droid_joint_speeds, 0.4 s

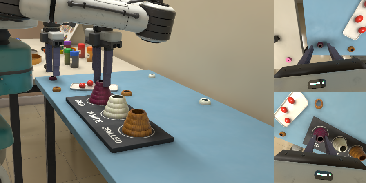R joints 81 26 -81 114 84 -98 77, 368 -63 81, 0 0 -100, 17 -98 0, 39. L joints 68 72 -76 128 80 -89 55, 343 298 36, 0 1 -100, 0 -100 -1, 64. Torso joints 380. Camera -146 -954 361, 57 77 -29, 81 -58 5

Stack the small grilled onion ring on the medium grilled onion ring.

[0.01, 0.00, 0.01, 0.00, 0.01, -0.01, 0.00, 0.56, 0.00, 0.00, 0.00, 0.00, 0.00, 0.00, 0.00, 0.50, 0.000]
